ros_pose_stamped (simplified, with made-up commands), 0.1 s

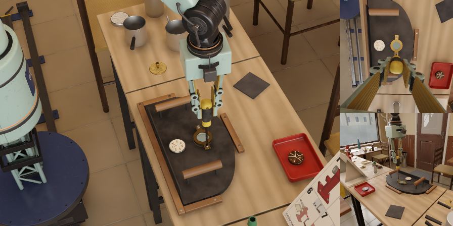R 618 -545 210, 0 0 -100, 99 -12 0, 31. Camera 283 -1513 1411, 15 63 -76, 95 -30 -6
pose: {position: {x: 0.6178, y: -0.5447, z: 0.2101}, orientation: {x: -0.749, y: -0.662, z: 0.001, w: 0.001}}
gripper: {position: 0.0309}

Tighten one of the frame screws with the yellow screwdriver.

pose: {position: {x: 0.6177, y: -0.5448, z: 0.2081}, orientation: {x: -0.855, y: -0.518, z: 0.001, w: 0.001}}
gripper: {position: 0.0203}
